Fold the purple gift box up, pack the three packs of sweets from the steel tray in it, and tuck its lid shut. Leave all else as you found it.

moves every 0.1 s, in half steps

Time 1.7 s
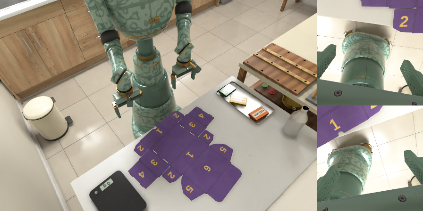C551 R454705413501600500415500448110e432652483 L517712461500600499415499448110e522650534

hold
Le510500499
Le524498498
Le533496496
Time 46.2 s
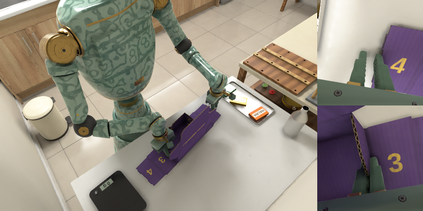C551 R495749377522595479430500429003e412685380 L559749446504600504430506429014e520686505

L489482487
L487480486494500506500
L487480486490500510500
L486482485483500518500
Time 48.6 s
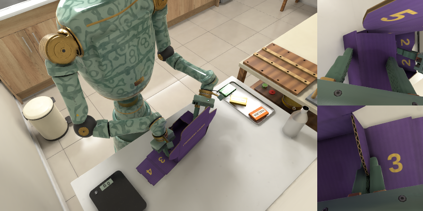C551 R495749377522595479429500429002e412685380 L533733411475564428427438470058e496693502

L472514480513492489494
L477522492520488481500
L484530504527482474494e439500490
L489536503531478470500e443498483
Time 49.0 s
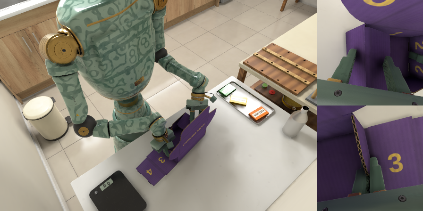C551 R495749377522595479430500429003e412685380 L530737410495577437423457453046e487693500

L494540499537476468494e466498483
L504540498536476470500e493500484
L505538496533478471496e505500480
L508536498528482475500e513500477
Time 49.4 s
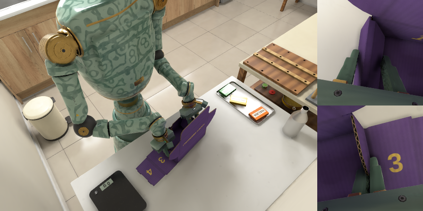C551 R495749377522595479429500429003e412685380 L530743410525588460427490433037e482693497

L508530498523486481500e515498478
L507520500512492491500e512500486
Le506500497
L502504501
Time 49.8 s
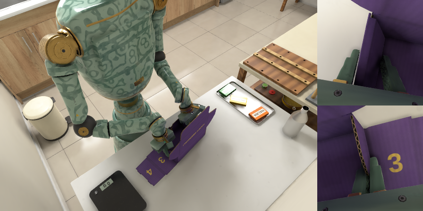C551 R495749377522595479429500429003e412685380 L531747410533589468430500429037e484693494

hold
L502502501500500500493
L508498502496500495500
L513496501490500490481
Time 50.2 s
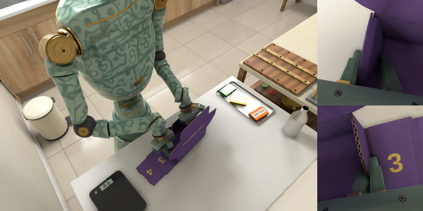C551 R495749377522595479430500429003e412685380 L531747410533588467430500429031e484693495

L522492501487500486500
L522490499487500486490
L519488495490500485493
L514490496491500488494
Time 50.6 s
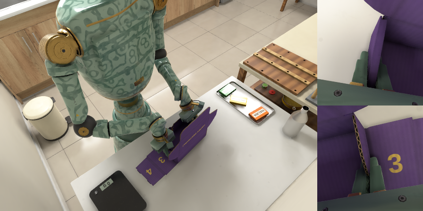C551 R495749377522595479429501430003e412685380 L534745411540582459429500430009e486693500

L512492495492498491495
L511494497494496494495
hold
hold
hold
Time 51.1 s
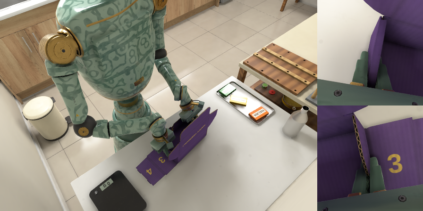C551 R495749377522595479429501430003e412685380 L535745410541581458429500430009e486693500

L514496503501488487510
L520496509509482480507
L517498507507484483500e495500488
Le524502507
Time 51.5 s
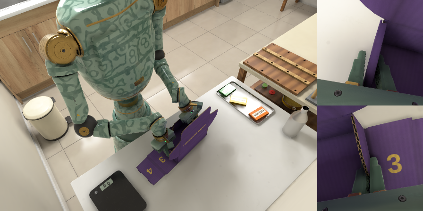C551 R496749377522595479429500430003e413685380 L536744411549580465434508426017e484693498

L512500507501494494509e526500508
L517500514510486487500e497498489
L521500519514482483500e481498477
L515506513
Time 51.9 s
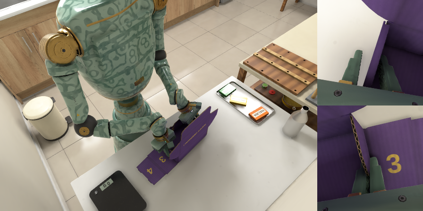C551 R496749377522595479429500430003e413685381 L538744413557577472440516422028e485693497

L515512511506494494495
L513516510
L513520510504496498500
L513524510
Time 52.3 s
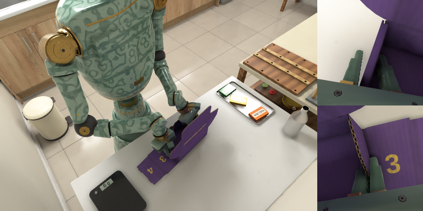C551 R496749377521595478429500430003e413685381 L538745413559576473441518421026e484693496

L513526510504496498518
L509526508
L505524503505496499511
L503520499501498498500
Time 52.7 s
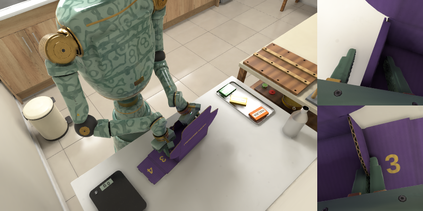C551 R496749377521595478429500430003e413685381 L538746413559577476442519421048e484693495

L500520496
hold
hold
R496508500501498498540 L497512489489506503492
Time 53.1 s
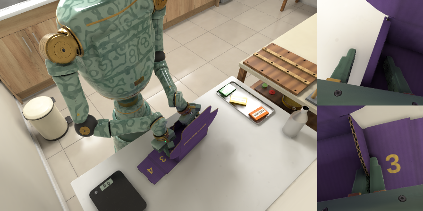C551 R496749377521595478429500430003e413685381 L538746413558578476442519421048e484692494

R497492501501498498540 L492506482482514511482
R503450499499498497530e494494487 L492502482478518515500
R501412498500500500500e494490483 L493500484479518513470
R485398487502500504500e488488477 L495502493486512508500
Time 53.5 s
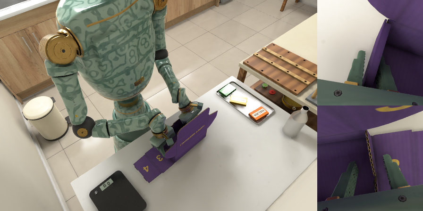C551 R495740377522595479429500429044e411684379 L535745410545580460431502427010e488693500

R462402469507500508493 L501508498
R432438442513500514500 L500512500
R408476427516500521494 L500514500
R397496418517500523500 L502516501
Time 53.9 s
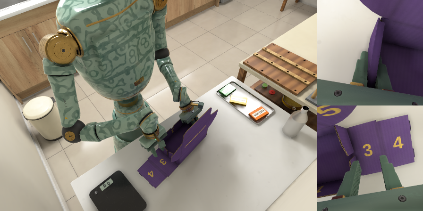C551 R482726367513598486429499429033e403680371 L535745409543580458430500428009e490693501

R397504418517500523490
R411530422516500521500
R435558433512500516493
R464572454507500508500
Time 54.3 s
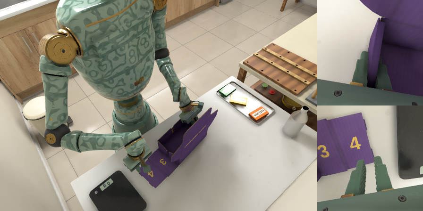C551 R463732351499600497429497429016e392674364 L535745409544579458430500428009e490693501

R488570472
R501546489
hold
hold
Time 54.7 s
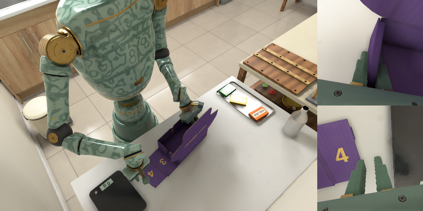C551 R462742347498600498430497429016e394675366 L535745409544579457430500428009e490693501

hold
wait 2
R503502499
hold
R503500499
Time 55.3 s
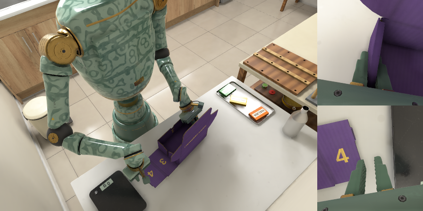C551 R462742347498600498430497429016e394676366 L535745409544579457430500429009e490693501

hold
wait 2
R507524488
R511548476500498500500
R510546483
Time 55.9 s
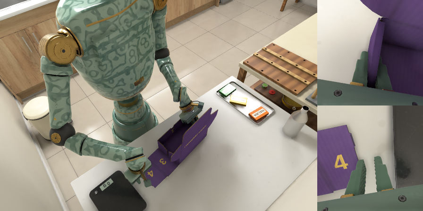C551 R463747345498600498430497429016e397677367 L535745409543579457430500429009e490693501

R506530494
R509514505
R514504512500500500500
R516502516
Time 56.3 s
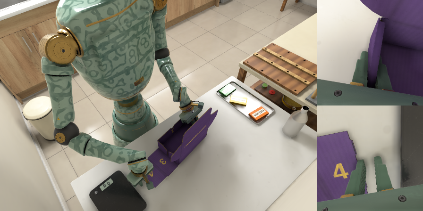C551 R465751345498600498430497428016e399678368 L535745409543579457430500429009e490693501

R515502513
R515498513
R514496512
R512490511
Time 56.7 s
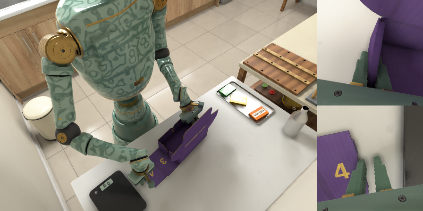C551 R466750346497600497430495429015e400678368 L536745410544579458430500428009e490693501

R512486511
R512484511
R514482512
R514480515506500494500
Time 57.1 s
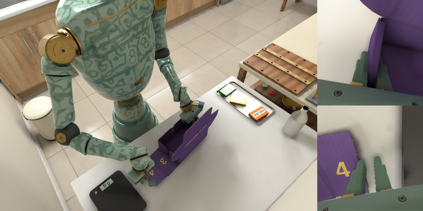C551 R466747346497600496430495429015e400677368 L536745410544579458430500428009e490693502

R514478515510500490500
R516480516519500483500
R519482520527500474500
R521484524536500465500
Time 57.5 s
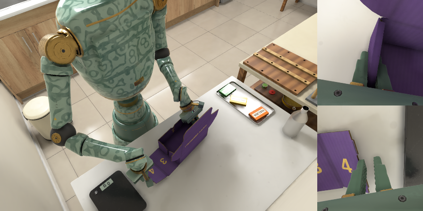C551 R467743348507600507430510429014e396676366 L536745410544579458430500428009e490693502

R523486525542500459500
R526490527545500457500
R528492528544500456517
R527490525533500459500
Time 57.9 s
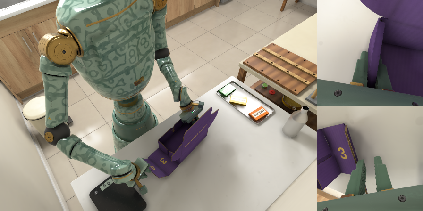C551 R472740352535587536440550438018e391676367 L536745410544579457430500428009e490693502

R526480515517500462532
R529478514504498465500
R535482515495498469517e492520534
R540486518489498471500
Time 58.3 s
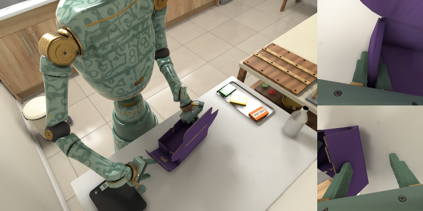C551 R477735356555573541456567440066e389679373 L536745410544579458430500428009e490693502

R545490521487500474510
R549492523485500478500
R550494529483500481500
R551496532486500485500
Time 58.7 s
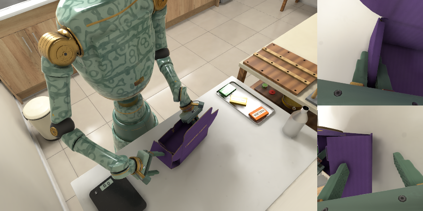C551 R487733361567566534469567433076e390684380 L536745410544579458431500428009e490693501

R549498535486502488494
R545498535490502490500
R540498535492502493489
R536500534494502499500
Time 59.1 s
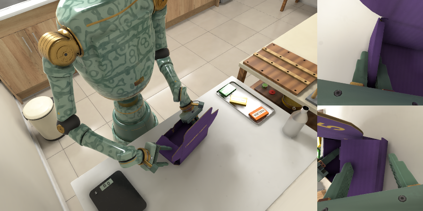C551 R497732369572563529473564428061e393687386 L536745410544579458431500428009e490693501

R532504537495502501496
R525510533493504508500e519512527
R519514527489508512495e519512532
R506522522482514520500e512512539
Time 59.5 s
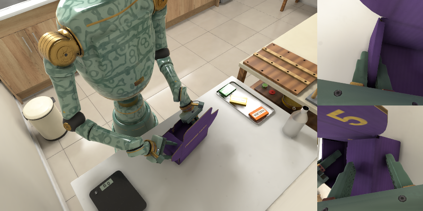C551 R502734375570567523468558425052e397689392 L536745410544579457430500428009e490693501

R495530518473518526494e513514549
R494536510469522533500
R500538504468524535493
R503538495468524535500
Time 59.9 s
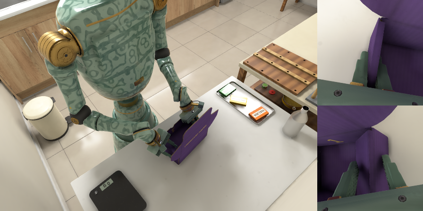C551 R501739377556583494446531422040e401692403 L536745410544579457430500429009e490693502

R506538494471522534497
R502534492474520529500
R501528494480516523500
R500518496489508512500
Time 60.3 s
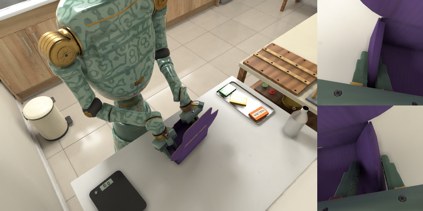C551 R501746376535589471431503428038e412692412 L536745410544579457430500429009e490693502

R499506497
R498502499499500502500
hold
hold
